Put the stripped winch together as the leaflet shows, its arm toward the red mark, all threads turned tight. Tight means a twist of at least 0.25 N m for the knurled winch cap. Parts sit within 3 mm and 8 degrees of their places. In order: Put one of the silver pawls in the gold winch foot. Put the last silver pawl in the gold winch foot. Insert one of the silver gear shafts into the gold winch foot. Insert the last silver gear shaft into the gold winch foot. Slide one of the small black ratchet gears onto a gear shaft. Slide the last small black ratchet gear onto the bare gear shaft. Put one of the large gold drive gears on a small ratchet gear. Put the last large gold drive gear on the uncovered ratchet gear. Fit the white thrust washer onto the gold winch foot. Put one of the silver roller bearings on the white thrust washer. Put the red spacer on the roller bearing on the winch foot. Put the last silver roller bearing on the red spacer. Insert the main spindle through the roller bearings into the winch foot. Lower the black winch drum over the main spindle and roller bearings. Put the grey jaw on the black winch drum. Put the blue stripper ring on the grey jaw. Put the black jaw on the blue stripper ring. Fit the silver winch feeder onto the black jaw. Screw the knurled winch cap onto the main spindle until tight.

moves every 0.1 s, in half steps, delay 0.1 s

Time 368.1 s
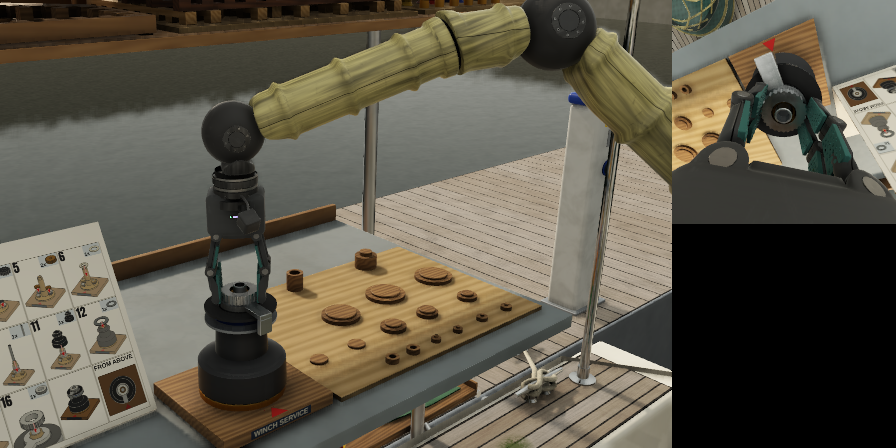C520 R468623516500600499400500505052e581531537

R500502500501584498500
R500502500501554498500
R501500498501524498500
Re498502503
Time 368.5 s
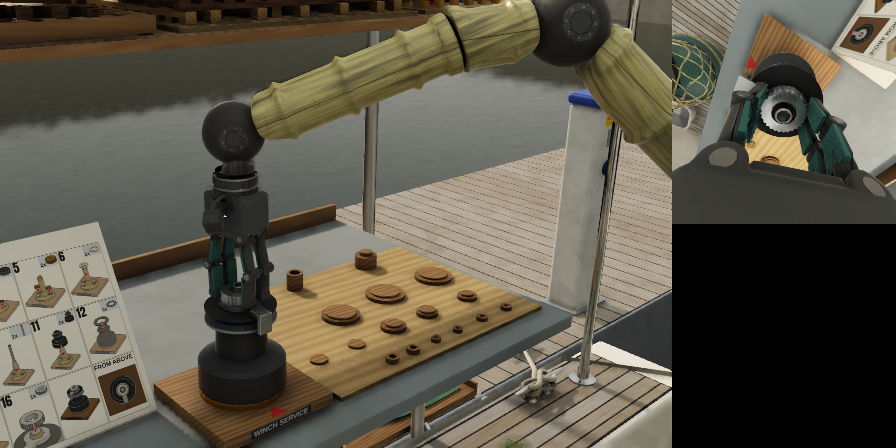C520 R468623516500600499422500562052e582529527

hold
hold
R500500500500500500510
hold
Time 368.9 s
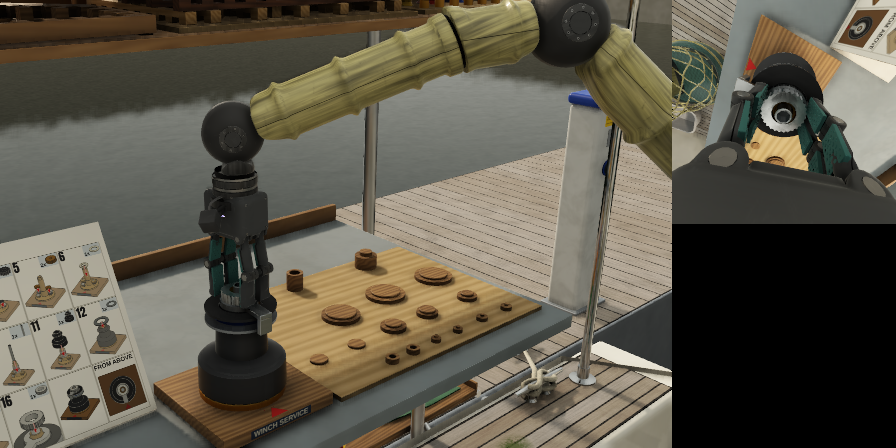C520 R468623516500600499424500565052e582529527

hold
hold
hold
R501500498500482500500
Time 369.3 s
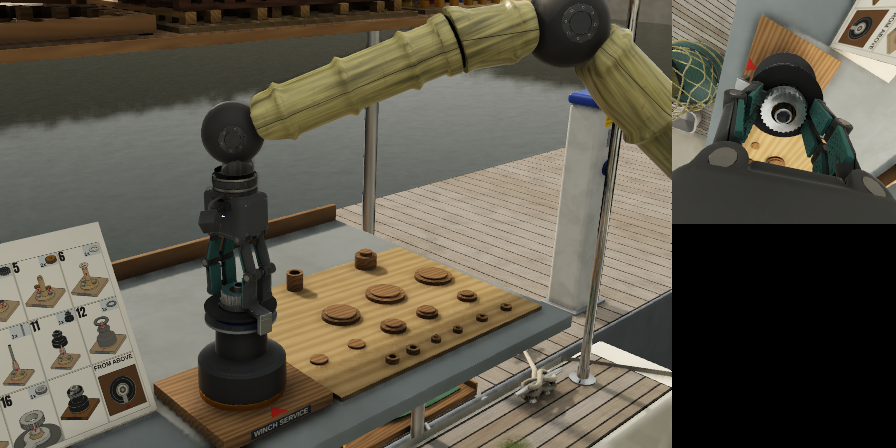C520 R468623516500600499424501565062e582529527

R501500498498454499500
R502500501498426499500
R501500503500406500500e495514553
R500498500500394500500
